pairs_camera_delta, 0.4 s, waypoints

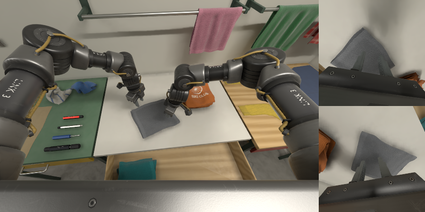R 58 37 713, -12 45 88, -47 76 -45, 36. L -121 -25 757, 7 52 85, 46 -77 44, 37. Base. Head 0 54. Camera 1557, 0 -58 -81

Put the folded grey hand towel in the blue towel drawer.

R: position x=-33 y=+26 z=-19 rotation rx=-2.4 ry=+10.1 rz=+20.9 grip=+5 | L: position x=+29 y=-30 z=+21 rotation rx=-0.7 ry=+7.4 rz=+22.9 grip=+5 | base forward=+0 left=+0 turn_left=+0.0
